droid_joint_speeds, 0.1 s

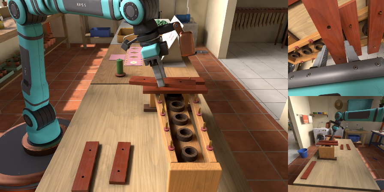R joints 37 10 81 7 72 -25, 686 -441 228, 30 -8 -95, 24 97 -1, 43. Camera 581 -1049 506, 7 87 -48, 100 -8 0

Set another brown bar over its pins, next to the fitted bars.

[0.01, 0.17, -0.13, 0.11, 0.00, -0.27, 0.70]
